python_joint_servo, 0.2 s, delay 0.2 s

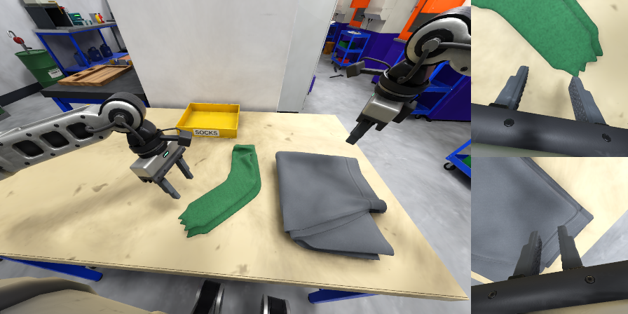R joints 105 47 -95 97 -86 88 -10, 496 -217 182, 18 2 -98, 85 -50 15, 23. L joints 54 67 -54 129 -89 86 -40, 330 203 82, -2 -30 -96, -99 12 -1, 54. Torso joints 349. Base. Head 11 45. Camera 120 16 424, 70 14 -70, 20 -98 0
right.servo_j([1.835, 0.824, -1.652, 1.694, -1.505, 1.532, -0.182])
right.gripper.move(0.023)
left.servo_j([0.935, 1.174, -0.935, 2.250, -1.546, 1.506, -0.700])
left.gripper.move(0.054)
torso.move(0.349)
base.move(0.000, 0.000, 0.000)
head.move(0.201, 0.781)

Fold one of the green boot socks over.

right.servo_j([1.835, 0.825, -1.652, 1.694, -1.504, 1.532, -0.182])
left.servo_j([1.229, 1.028, -1.240, 2.327, -1.568, 1.547, -0.726])
